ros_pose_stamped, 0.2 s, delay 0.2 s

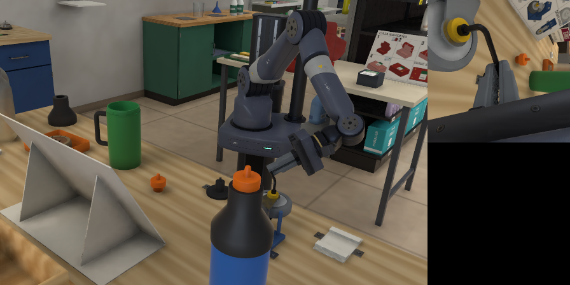R 568 157 939, 35 -79 -50, 20 -46 86, 5. Base. Camera 1565 262 1438, -88 -24 -40, -28 96 5
pose: {position: {x: 0.5681, y: 0.1571, z: 0.9390}, orientation: {x: 0.848, y: 0.178, z: 0.106, w: 0.487}}
gripper: {position: 0.0051}
base: {forward: 0.0000, left: 0.0000, turn_left: 0.000}

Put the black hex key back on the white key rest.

pose: {position: {x: 0.5699, y: 0.1575, z: 0.9535}, orientation: {x: 0.848, y: 0.194, z: 0.114, w: 0.479}}
gripper: {position: 0.0002}
base: {forward: 0.0001, left: -0.0001, turn_left: -0.001}
